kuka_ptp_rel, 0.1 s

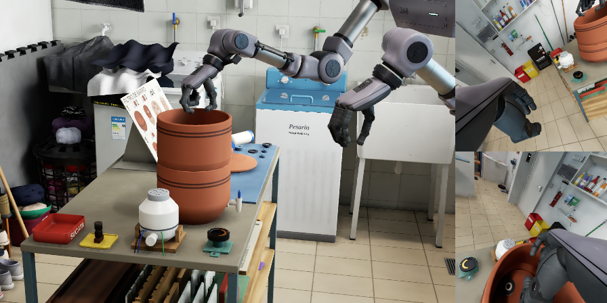R joints 35 -5 77 4 -75 0, 663 -197 328, -1 14 -99, 100 8 0, 23, tips 15 20 109, 23 73 110, 5 43 74, -11 40 66, -27 38 59. L joints 17 27 112 37 -90 -7, 530 350 386, 0 0 -100, -94 35 0, 24, tips 15 -27 125, 22 -67 126, 5 -67 125, -13 -66 121, -32 -68 109. Torso joints 743. Base. Camera 1310 1437 754, -39 -87 -29, -91 41 2

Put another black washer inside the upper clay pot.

R: PTP_REL {A1 0.00, A2 0.17, A3 0.07, A4 0.10, A5 -0.08, A6 -0.06}
L: PTP_REL {A1 -0.04, A2 -0.27, A3 0.06, A4 -0.19, A5 -0.05, A6 0.00}
SET_base({forward 0.0, left -3.7, turn_left 0.06})
